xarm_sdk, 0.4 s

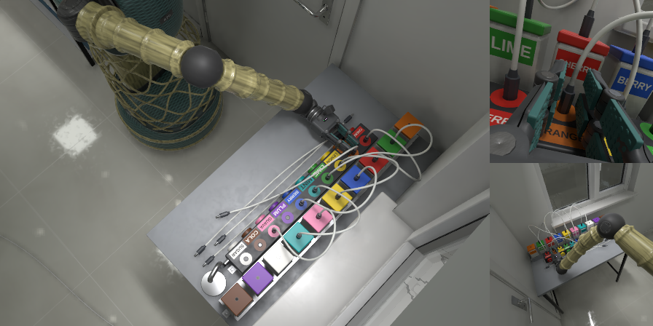R 970 86 101, 100 -6 0, -6 -100 0, 22. Base. Camera 1115 -548 1630, -23 22 -95, 74 67 -2
arm.set_servo_cartesian([970.2, 85.9, 100.6, 59.3, -89.7, 117.2])
arm.set_gripper_position(168)
base.move(0.0, 0.0, 0.0)

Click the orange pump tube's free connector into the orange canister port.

arm.set_servo_cartesian([905.2, 74.0, 100.5, 125.7, -86.0, 50.4])
